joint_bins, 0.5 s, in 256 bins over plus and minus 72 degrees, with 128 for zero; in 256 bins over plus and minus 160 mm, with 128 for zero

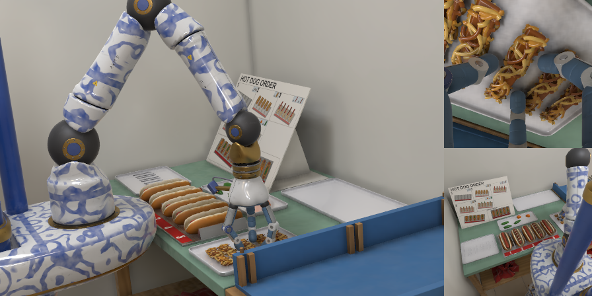R joints 15 30 -24 123 22 31 -57, 363 -223 22, -1 -1 -100, 100 2 -1, 45, tips 0 -30 146, 26 16 146, -26 15 147. Torso joints 548. Base. Camera -300 -1544 609, 41 88 -24, 89 -44 -9

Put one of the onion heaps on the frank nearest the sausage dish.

129 129 129 128 129 127 128 61 128 134 129 123 125 129 134 125 128 128 128 128 128
